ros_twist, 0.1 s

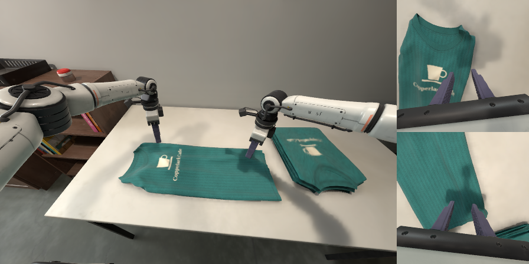R 538 -205 90, 1 1 -100, 89 -45 1, 48. L 596 243 89, -9 2 -100, 93 36 -8, 47. Base. Camera 151 6 574, 71 5 -70, 7 -100 0

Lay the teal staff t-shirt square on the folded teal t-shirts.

right_twist: {linear: {x: -0.070, y: 0.099, z: -0.001}, angular: {x: -0.02, y: -0.10, z: -0.53}}
right_gripper: {position: 0.050}
left_twist: {linear: {x: -0.022, y: -0.106, z: 0.004}, angular: {x: 0.04, y: 0.05, z: 0.59}}
left_gripper: {position: 0.047}
cmd_vel: {linear: {x: 0.000, y: 0.000}, angular: {z: 0.00}}
